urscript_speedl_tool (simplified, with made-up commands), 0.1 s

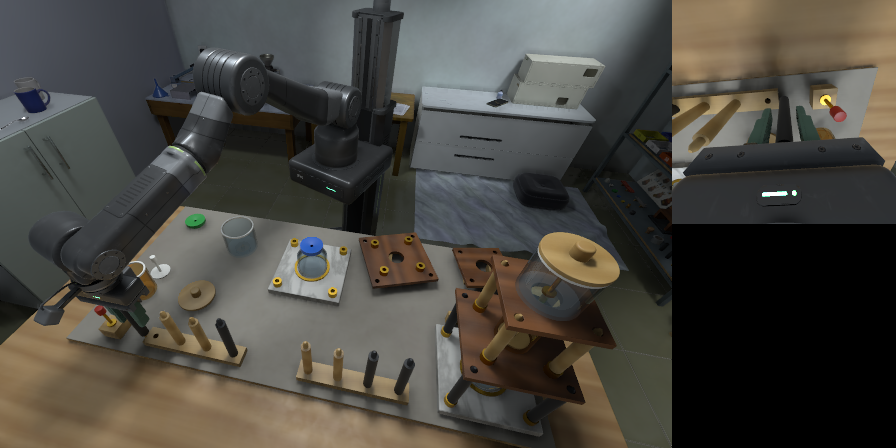R -403 568 333, 0 100 0, -98 0 20, 34. Base. Camera 655, 1 67 74, 100 -2 0

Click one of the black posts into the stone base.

speedl(in_tool([0.000, 0.000, 0.000, 0.00, 0.00, 0.00]), a=5)
rq_move(254)
set_base([0.000, 0.000, 0.00])
